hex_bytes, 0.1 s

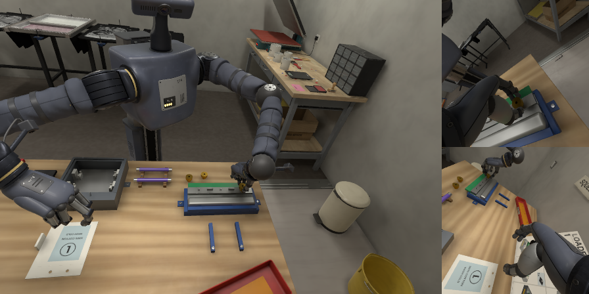R -282 470 295, 0 100 0, 100 0 -8, 62, tips 15 8 125, 24 86 125, 6 86 125, -10 40 66, -22 39 60. L 163 603 551, -1 100 -1, 18 -1 -98, 20, tips 16 -30 124, 24 -64 124, 7 -65 124, -10 -42 56, -22 -41 51. Base. Camera 670, 8 61 78, 99 -13 0

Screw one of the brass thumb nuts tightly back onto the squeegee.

8008008008008008005888008008008008008008008008008008008008008008008038037FF7FC7F880FF36800800800800800800800800800800800800800800800800800800
